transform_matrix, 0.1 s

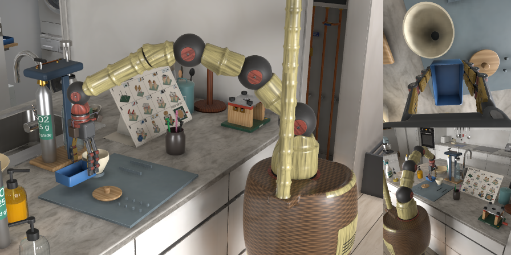R 673 398 84, -1 0 -100, -100 1 1, 77. Base. Camera -794 1714 990, 56 -75 -36, -80 -60 0
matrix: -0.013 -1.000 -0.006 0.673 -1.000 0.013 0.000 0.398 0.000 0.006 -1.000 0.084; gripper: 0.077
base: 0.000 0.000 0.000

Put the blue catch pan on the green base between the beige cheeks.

matrix: -0.013 -1.000 -0.004 0.674 -1.000 0.013 0.001 0.398 -0.001 0.004 -1.000 0.119; gripper: 0.073
